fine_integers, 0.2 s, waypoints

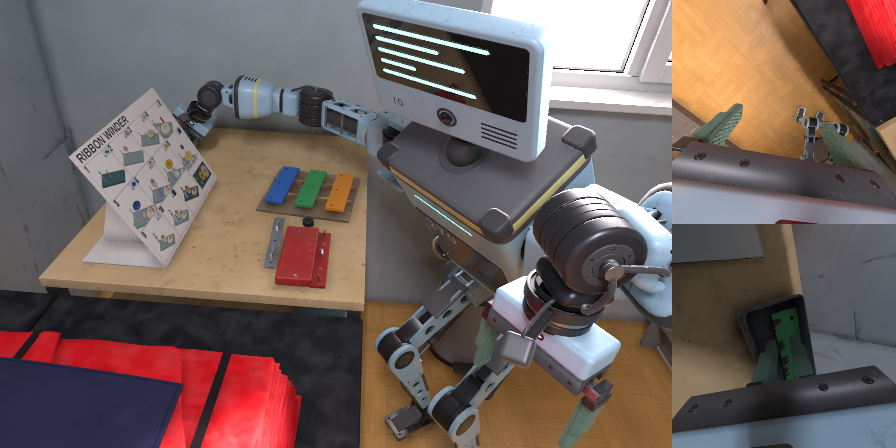R 493 -848 49, 53 -32 -79, 64 -46 62, 19. L 443 402 255, 0 0 -100, 0 -100 0, 110. Base. Camera 815 572 698, -46 -69 -56, -85 52 4
49300,-84845,4853,22443,11760,4567,1915,44340,40208,25550,-31412,-12,-10,11000,0,0,0

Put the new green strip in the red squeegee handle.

48833,-84642,5953,22442,11767,4559,1915,44336,40209,25551,-31412,-12,-11,11000,6,35,-2
